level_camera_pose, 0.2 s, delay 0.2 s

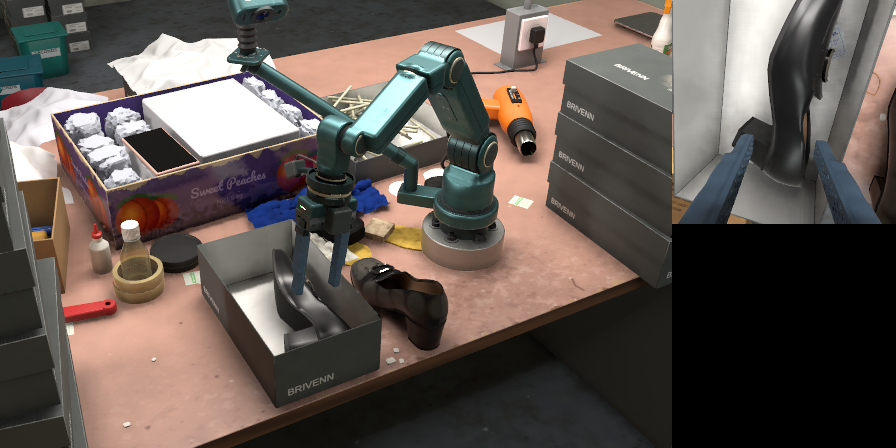R -23 738 966, -12 98 -15, 82 19 54, 55. Camera 850, 0 55 84, 100 -1 0
R494684491488598485582519554055

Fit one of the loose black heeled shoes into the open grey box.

R490687490486599502577509563060
